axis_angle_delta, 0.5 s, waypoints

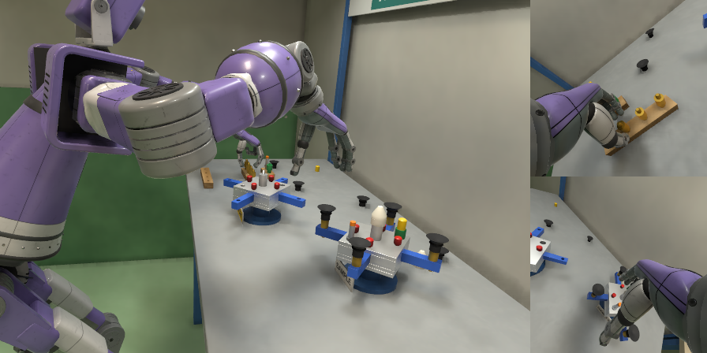R 433 -369 251, 0 0 -100, 100 0 0, 96, tips 15 -12 123, 21 106 124, 4 106 125, -13 107 122. L 662 270 57, 0 0 -100, -91 41 0, 35, tips 15 -22 124, 24 -72 125, 6 -71 126, -10 -40 66. Base. Camera -81 -939 468, 53 79 -31, 84 -54 6

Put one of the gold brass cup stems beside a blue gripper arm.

right position: 0.0 0.0 0.0; rotation: -0.54 0.84 0.00 0.1; thumb: 0.0 0.0 0.0; ring: 0.0 0.0 0.0
left position: 0.0 0.0 -0.9; rotation: -0.17 -0.21 0.96 0.4; gripper: 3.0; thumb: 0.0 -0.3 0.0; index: 0.0 0.3 0.1; middle: 0.0 0.4 0.0; ring: 0.0 0.0 -0.1
base: 0.0 0.0 0.0
